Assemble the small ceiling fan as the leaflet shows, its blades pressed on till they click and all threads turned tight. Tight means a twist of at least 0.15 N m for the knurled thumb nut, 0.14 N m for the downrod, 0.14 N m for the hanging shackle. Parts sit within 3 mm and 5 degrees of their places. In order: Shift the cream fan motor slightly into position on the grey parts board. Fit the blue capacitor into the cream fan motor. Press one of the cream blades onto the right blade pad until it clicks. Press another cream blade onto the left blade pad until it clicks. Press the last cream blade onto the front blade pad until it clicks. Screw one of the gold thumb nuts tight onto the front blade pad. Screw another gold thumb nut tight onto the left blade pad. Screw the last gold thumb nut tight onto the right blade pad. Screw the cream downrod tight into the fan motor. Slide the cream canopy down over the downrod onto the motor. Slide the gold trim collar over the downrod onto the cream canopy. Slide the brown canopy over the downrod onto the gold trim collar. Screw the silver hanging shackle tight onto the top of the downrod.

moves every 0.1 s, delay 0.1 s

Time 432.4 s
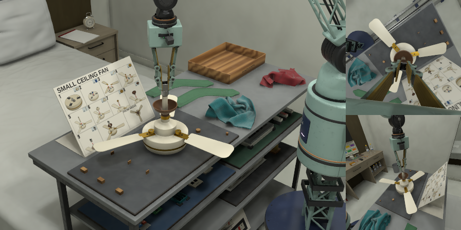C530 R491696643500600500400500501021e583539659

R500500500500539500500
R500500500500539500500
R500500500500539500500
R500500500500539500500
R500500500500539500500
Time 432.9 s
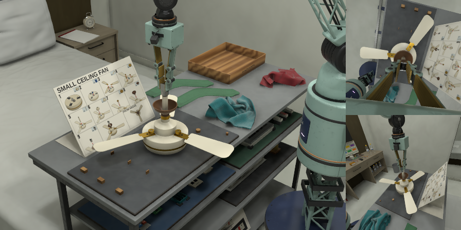C530 R491696643500600500428500569021e583539659

R500500500500539500500
R500500500500539500500
R500500500500539500500
R501500500500539500500
R501500500500540500500
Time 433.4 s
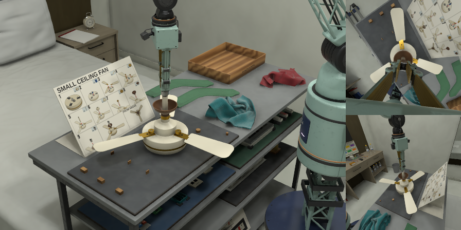C530 R491696643500600500495500600021e583539659

R501500500500539500500
R500500500500539500500
R500500499500539500500
R500500499500539500500
R501500500500539500500
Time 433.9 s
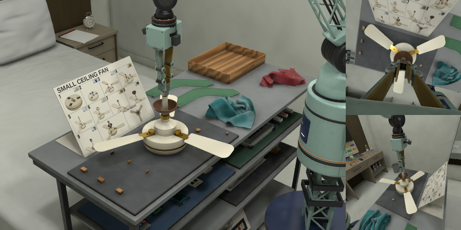C530 R491696643500600500565500576021e583539659

R501500500500539500500
R500500499500539500500
R500500499500539500500
R500500499500539500500
R500500499500539500500
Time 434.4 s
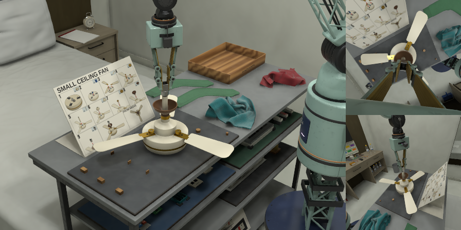C530 R491696643500600500599500511021e583539659

R500500499500539500500
R500500499500539500500
R500500499500539500500
R500500499500540500500
R500500499500539500500
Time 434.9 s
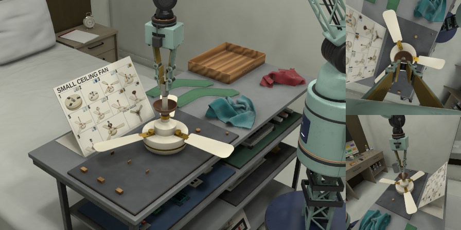C530 R491696643500600500580500440021e583539659

R500500499500539500500
R500500499500539500522
R500500499500527500500
R500500499500511500500
hold
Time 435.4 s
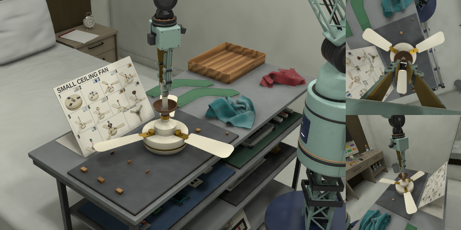C530 R492696642500600500536500407039e583539659

hold
hold
R500500500500499500500
R500500500500488500500
R500500500500472500500
R500500500500462500500
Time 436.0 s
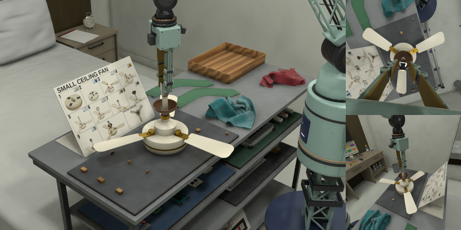C530 R492696643500600500549500413044e583539659

R500500500500460500500
R500500500500461500500
R500500500500461500500
R500500500500461500500
R500500500500461500500
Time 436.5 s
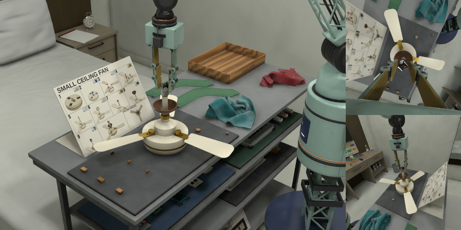C530 R492696643500600500595500470044e583539659

R499500500500461500500
R499500500500461500500
R500500501500461500500
R501500501500461500500
R500500500500461500500
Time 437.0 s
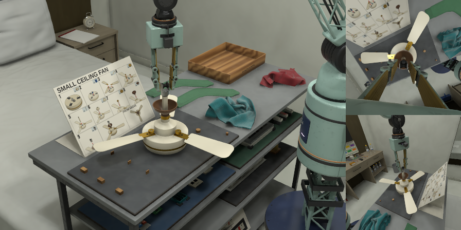C530 R492696643500600500586500550044e583539659

R500500499500461500500
R500500500500461500500
R500500500500461500500
R500500500500461500500
R500500500500461500500
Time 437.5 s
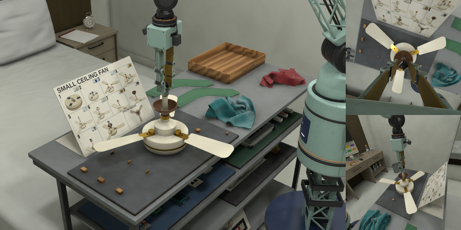C530 R491696643500600500535500594044e583539659

R500500500500461500500
R499500500500461500500
R500500500501461500500
R500500500501462500500
R500500500500462500500
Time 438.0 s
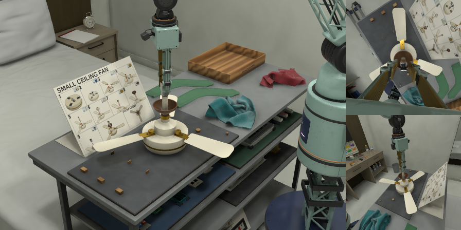C530 R491696643500600500462500592044e583539659

R500500500500461500500
R500500500500461500500
R500500500500461500500
R500500501500461500500
R501500500500461500500
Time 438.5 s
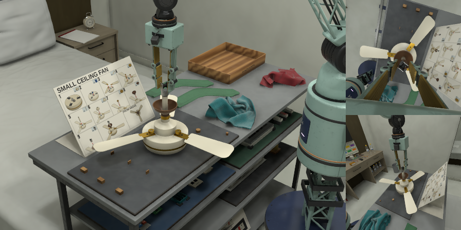C530 R491696643500600500409500541044e583539659

R500500499500461500500
R500500500500461500500
R500500500500461500500
R500500500500470500500
R500500500500486500500
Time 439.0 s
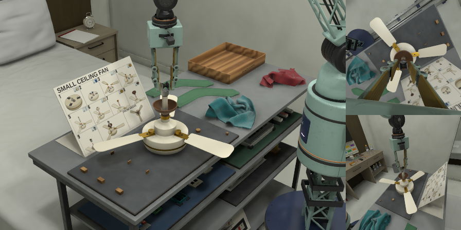C530 R491696643500600500405500469044e583539659

R500500500
hold
hold
R500500500500500500472
hold
hold
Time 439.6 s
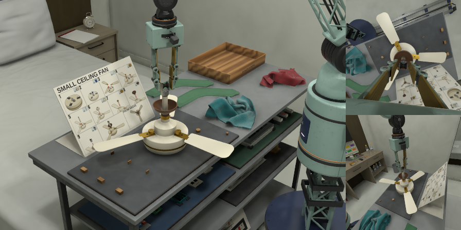C530 R491696643500600500407500463044e583539659

hold
hold
hold
R500500500500509500500
R500500500500525500500
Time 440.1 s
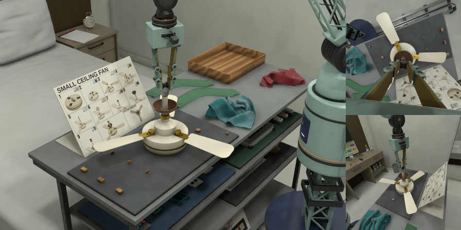C530 R491696643500600500405500468029e583539659

R500500500500536500500
R500500500500539500500
R500500500500539500500
R500500500500539500500
R500500500500539500500
